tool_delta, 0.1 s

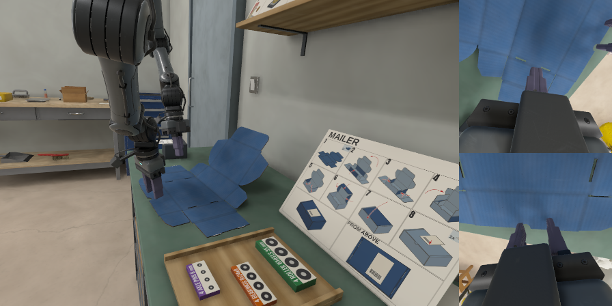R -216 355 719, 10 98 15, 70 4 -71, 40. L -173 279 899, 17 97 -17, -72 1 -69, 0. Base. Camera 395, 2 29 96, 100 -6 0

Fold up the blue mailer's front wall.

R465470506494481518500 L512509540494500521500 B500500500
